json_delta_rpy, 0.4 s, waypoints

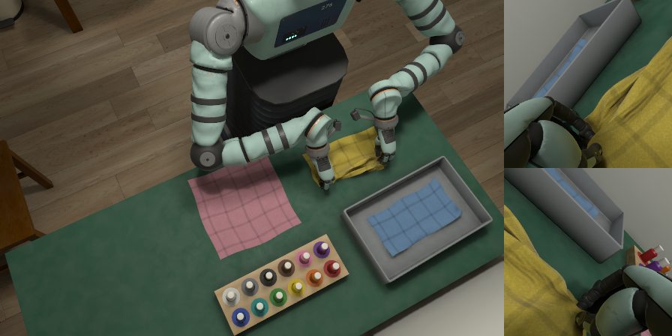R 412 -79 13, 0 1 -100, 99 -12 -1, 0, tips 13 39 101, 19 48 105, 5 51 104. L 419 113 11, 2 0 -100, -100 7 -2, 0, tips 15 -38 100, 17 -53 103, 3 -41 103. Base. Camera 684 -458 1152, -32 17 -93, 44 90 1

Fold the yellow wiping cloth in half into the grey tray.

{"right": {"position": {"x": -1.2, "y": 0.0, "z": -3.9}, "rotation": {"roll": -0.1, "pitch": 0.4, "yaw": 0.0}, "thumb": {"thumb_x": 5.6, "thumb_y": 27.7, "thumb_z": -18.4}, "index": {"index_x": -2.8, "index_y": -24.5, "index_z": -13.4}, "middle": {"middle_x": -0.1, "middle_y": -11.2, "middle_z": -5.2}}, "left": {"position": {"x": 0.0, "y": 0.2, "z": -1.6}, "rotation": {"roll": 0.0, "pitch": 0.3, "yaw": 0.0}, "thumb": {"thumb_x": 3.0, "thumb_y": -24.7, "thumb_z": -14.6}, "index": {"index_x": 0.2, "index_y": 18.6, "index_z": -7.3}, "middle": {"middle_x": 1.7, "middle_y": 14.1, "middle_z": -5.7}}, "base": {"forward": -0.1, "left": 0.1, "turn_left": 0.0}}
